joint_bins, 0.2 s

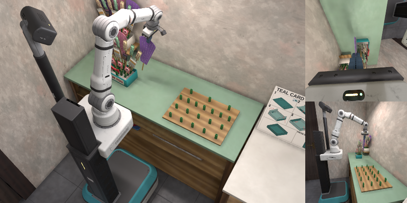R joints 6 13 102 17 65 81, 545 12 406, 3 26 -96, -100 7 -1, 0. Torso joints 594. Base. Camera -595 -819 1566, 50 37 -78, 54 -84 -5

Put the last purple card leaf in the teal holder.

114 124 134 136 122 138 1 128 128 128 128
